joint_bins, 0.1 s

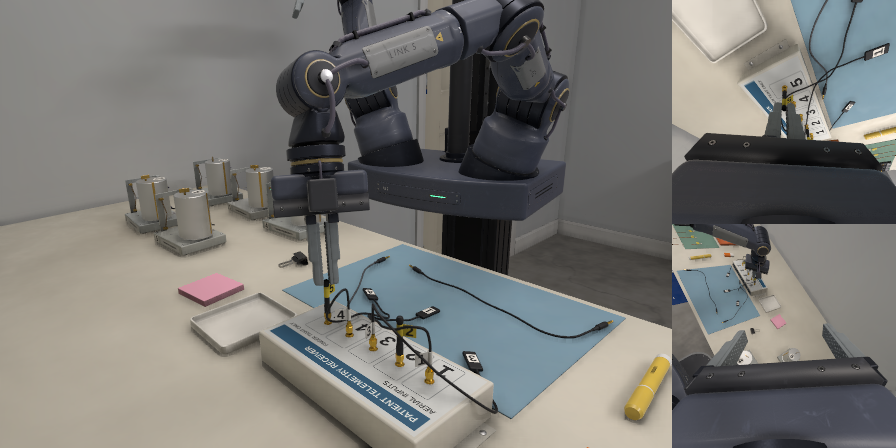R joints -19 -24 -7 107 1 52 121, 388 -206 471, 68 43 -59, 71 -58 40, 110. L joints 1 66 20 46 -55 71 73, 693 191 106, 17 19 -97, -75 66 0, 7. Torso joints 521. Camera 1085 552 346, -72 -62 -32, -65 76 -4

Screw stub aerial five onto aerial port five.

128 128 128 128 128 128 128 255 139 125 142 137 123 120 84 14 128
